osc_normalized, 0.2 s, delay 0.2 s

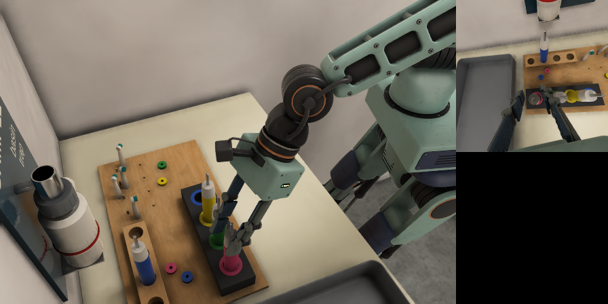R 520 321 166, 40 20 -89, 44 -90 0, 40. Base. Camera 557 667 721, -7 -70 -71, -99 10 0

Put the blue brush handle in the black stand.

[0.137, 0.017, 0.073, 0.001, 0.000, 0.239, 0.42, 0.000, 0.000, 0.000]
